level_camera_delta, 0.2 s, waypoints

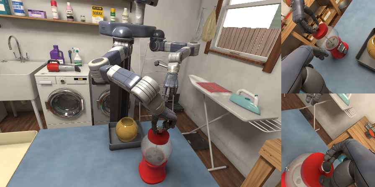R 115 380 468, 0 100 1, 82 -1 57, 35, tips 14 22 124, 23 72 125, 6 72 125, -10 40 66, -22 39 60. L 175 358 725, 0 100 0, 24 0 97, 96, tips 15 13 123, 24 -106 124, 6 -106 125, -10 -40 66, -21 -39 60. Base. Camera 1468, 4 43 90, 100 -9 0

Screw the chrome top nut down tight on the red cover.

R500498500500478500500t500500500i500500500m500501500r500500500l500500500 L500500500t500500500i500500500m500499500r500500500l499500499 B500500500
